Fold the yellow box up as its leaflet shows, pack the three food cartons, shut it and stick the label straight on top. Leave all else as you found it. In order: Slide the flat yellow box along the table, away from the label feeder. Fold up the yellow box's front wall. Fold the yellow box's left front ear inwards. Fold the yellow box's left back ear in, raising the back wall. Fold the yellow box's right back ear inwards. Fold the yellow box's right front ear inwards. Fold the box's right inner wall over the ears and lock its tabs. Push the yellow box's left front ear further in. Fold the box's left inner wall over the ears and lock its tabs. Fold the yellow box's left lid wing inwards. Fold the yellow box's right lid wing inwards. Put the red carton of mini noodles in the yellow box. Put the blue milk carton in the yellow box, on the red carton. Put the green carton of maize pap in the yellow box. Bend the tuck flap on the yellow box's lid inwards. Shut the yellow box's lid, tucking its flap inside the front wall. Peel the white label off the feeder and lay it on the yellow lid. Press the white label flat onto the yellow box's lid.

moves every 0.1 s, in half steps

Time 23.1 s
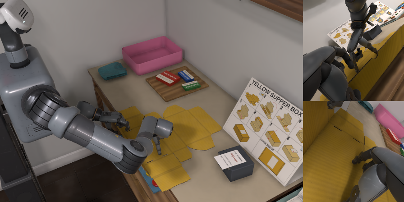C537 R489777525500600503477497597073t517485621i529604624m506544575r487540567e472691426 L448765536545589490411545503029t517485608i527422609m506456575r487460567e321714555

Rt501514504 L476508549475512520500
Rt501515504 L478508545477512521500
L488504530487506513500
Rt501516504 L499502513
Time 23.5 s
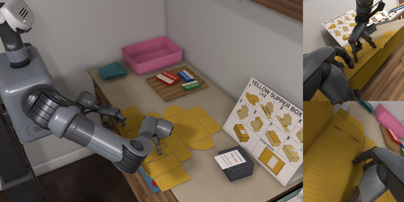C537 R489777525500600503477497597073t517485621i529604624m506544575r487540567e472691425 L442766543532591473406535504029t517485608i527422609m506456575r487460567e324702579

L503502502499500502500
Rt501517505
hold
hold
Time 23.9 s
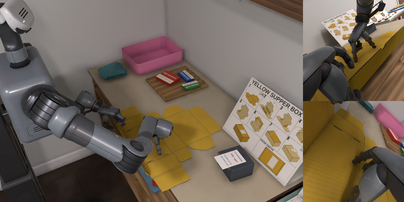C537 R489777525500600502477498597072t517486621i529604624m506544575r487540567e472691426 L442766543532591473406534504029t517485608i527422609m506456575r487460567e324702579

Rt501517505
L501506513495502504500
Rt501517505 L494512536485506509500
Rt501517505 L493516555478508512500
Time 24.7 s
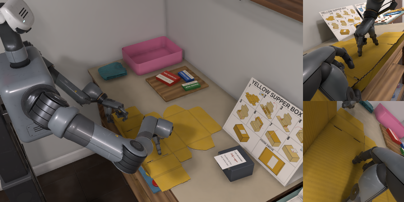C537 R489777525500600502477498597072t517486621i529604624m506544575r487540567e472691425 L444767556520588457404526509029t518485608i527422609m506456575r487460567e339686600

L564478503509514501500
Rt501518504 L564480486507516500500
L561486468508518498500
L551492457508516498500
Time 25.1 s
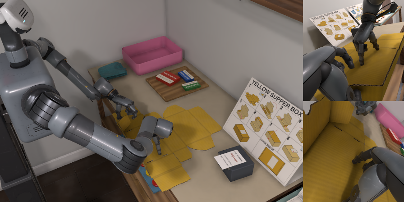C537 R489777525500600502477498597072t517486621i529605624m506544575r487540567e472691425 L456763553516591461406526522030t517485608i527422609m506456575r487460567e355682605

L537498450507514500500
Rt501519504 L524504451507514500500
L515506458506512499500
L507506478503504499500
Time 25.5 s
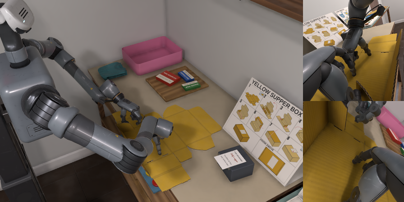C537 R489777525500600502477498597072t517486621i529605623m506544575r487540567e472691426 L461763542513593464409526533029t517485608i527422609m506456575r487460567e365682605

Rt502520505 L497502527497494501500
L486500562492486502500
L471504572491482504500
L457512563488482504500
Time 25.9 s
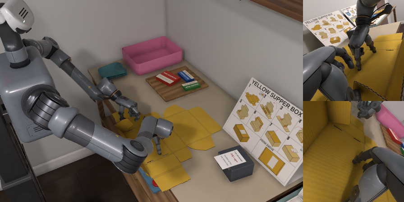C537 R489777525500600502477498597071t517487622i529605623m506544575r487540567e472691426 L457762552515591462406526524029t517485608i527422609m506456575r487460567e357681605

L451516554489482502500
L450512553494488498500
L453498558501502487500
L457488563508512479500
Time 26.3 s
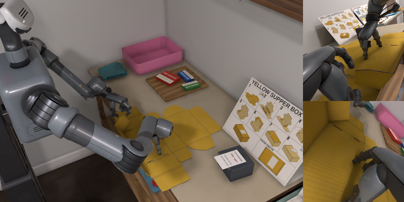C537 R489777525500600502477498597071t517487622i529605623m506544575r487540567e472691426 L446763563522589460406530517029t517485608i527422609m506456575r487460567e342679604

L459484564511516476500
Rt501519504 L468486553508516479500
L486494529505510489500
hold
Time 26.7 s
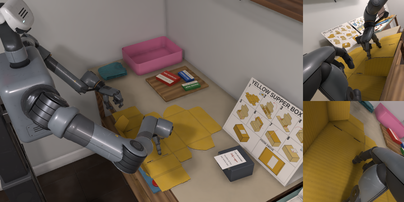C537 R489777525500600502477498597071t517487622i529605623m506544575r487540567e472691426 L438760574531588463414542528029t517485608i527422609m506456575r487460567e336674604

L505504503
hold
hold
Lt500502503i500497505m500500504r500500501
Lt500508511i501488513m500498520r500501513
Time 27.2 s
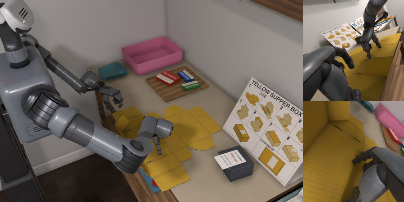C537 R489777525500600502477498597071t517487622i529605623m506544575r487540567e472691426 L438760574531588463414542528030t517485608i527421611m506456576r487460567e336674604

Rt501520505 Lt499519514i502478514m500471543r500487540
Lt500525510i502477507m500445543r497456552
Lt500518504i501486502m500447527r495440539
Lm500467508r496451515
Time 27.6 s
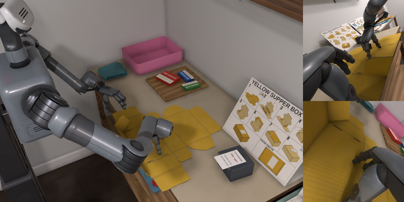C537 R489777525500600502477498597071t517487622i529605623m506544575r487540567e472691426 L438760574530588463414542528091t517510623i529395623m506410625r485423621e336674604

Lt500503499i500498500m500483500r497472500
Rt501519505 Lr499487498
hold
Rt501518505
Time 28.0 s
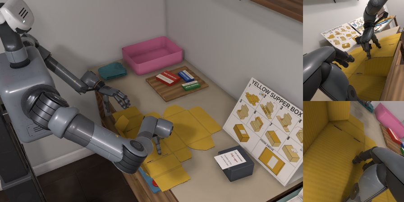C537 R489777525500600502477498597071t517487622i529605623m506544575r487540567e472691426 L438760574531588463414542528096t517513622i529393623m506393625r482393621e336674604

hold
R497530493t501517504 L510502506499500497500t500490502i500503501m500503500r500503500
R497514493 L532498520500502486500t500485502i499509502m500509500r501509500e505528492
R493498493t501516504 L554494534501506472500t500483501i499511501m500511500r501511500
R473492487497496501500i499487503 L559492538502508468500t500487500i499512500m500511500r501511500
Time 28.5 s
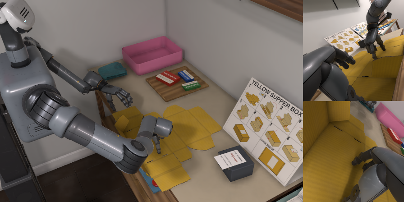C537 R489776525500600501477499597057t517497625i528597625m506544575r487540567e472690424 L445759578539584462420551530081t517499624i528402625m506401625r483402621e337680602

R448492481498492499500t501504501 L559488538502508468500t500490500i499510500m500511500r501511500
R431492478498488499500t501498500 L556488535503508466500i499511500m500512500r501511500
R427492477500488500500t500488497i501510498 L558490535502508468500t500495500i500501500m500499500r500505500
R429494478500488500500t499487496i501514497 L566498537502506475500t501487499i500504500m500499500r500503500
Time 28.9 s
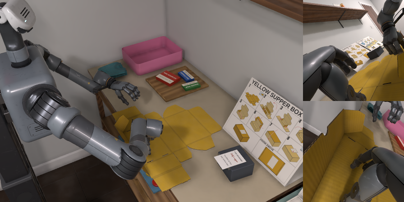C537 R475774520500600500469500595053t518498625i528592627m506544575r487540567e470690417 L458756586557572460437569535059t517489624i527414625m506413625r484414621e348689600

R435496480499488502500t499489497i501513497 L575508538502502485500t500499500m500503500r500502500
R463498488 L585516538502500494500t500503500i500504500m500505500r500504500
L583520534500500496500i500503500m500505500
R500502500 L554524523501500487500t500498500i500501500m500501500
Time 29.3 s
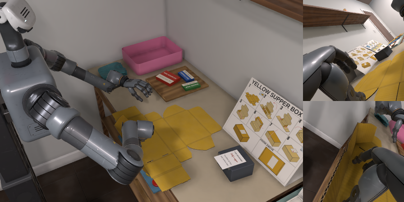C537 R466773517500600500465500594071t517487622i529605624m506544575r487540567e469690414 L476758594562567459444574537056t517488624i527417625m506415625r484417621e369696596

L525530509505498477500t501486498i500506499m500503499
L508532503507498471500t500501500i500501500m500503500
L501528498505500470500e568534439
L501516498505500482500m500501500e546518461
